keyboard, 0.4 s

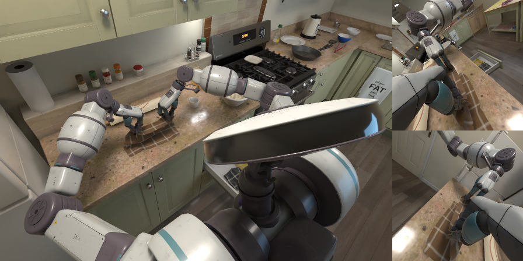R -119 747 851, -6 100 6, -79 -1 -62, 0, tips 20 48 154, 31 63 155, 6 62 154. L -270 745 741, 0 100 1, -80 0 -60, 0, tips 20 -49 153, 30 -64 155, 4 -59 154. Base. Camera 1796, 3 71 71, 100 -4 0

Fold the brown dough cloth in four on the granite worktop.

R> a14 r25 w19 L> a14 r26 w20
